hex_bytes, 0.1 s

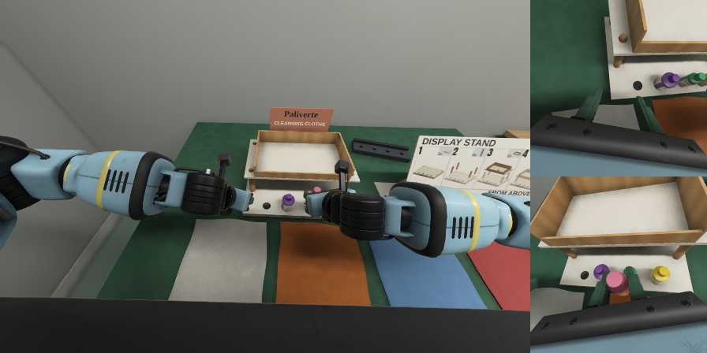R 141 421 310, -14 68 72, 98 0 20, 27. L -74 434 309, 19 82 54, 94 0 -33, 57. Base. Camera 1372, 0 74 67, 100 0 0

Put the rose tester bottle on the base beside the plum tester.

81674A84F7D17FF82DE1A7D977F7EB7C980084B7B3800800800
